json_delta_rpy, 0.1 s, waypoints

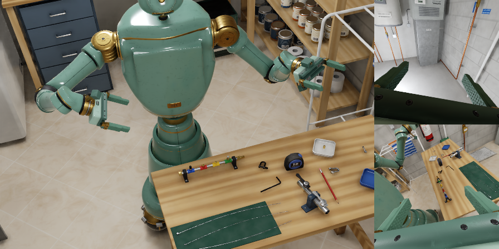R 475 -176 389, -4 86 -52, 99 -3 -13, 110. L 455 538 417, 84 50 22, -54 82 17, 110. Base. Camera 1667 -34 1456, -72 4 -69, 12 99 -7

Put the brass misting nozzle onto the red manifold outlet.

{"right": {"position": {"x": -0.4, "y": -0.4, "z": 0.4}, "rotation": {"roll": 0.0, "pitch": -0.2, "yaw": -0.1}}, "left": {"position": {"x": -4.3, "y": 35.3, "z": -153.8}, "rotation": {"roll": -44.4, "pitch": 11.0, "yaw": 4.2}}, "base": {"forward": 0.2, "left": -0.6, "turn_left": 0.0}}
